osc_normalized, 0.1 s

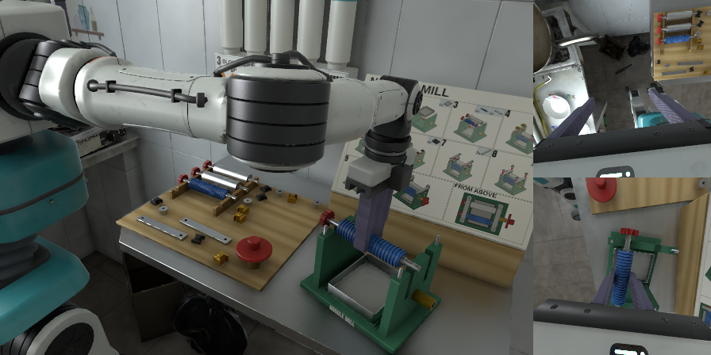R 325 -595 160, 0 0 -100, 95 -30 0, 33. L 331 230 406, 0 0 -100, 0 -100 0, 128. Base. Camera -250 -695 578, 77 42 -47, 49 -87 2

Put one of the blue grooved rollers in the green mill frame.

[-0.001, 0.000, -0.058, 0.000, 0.000, 0.000, 1.00, 0.000, 0.000, 0.000, 0.000, 0.000, 0.000, -1.00, 0.000, 0.000, 0.000]
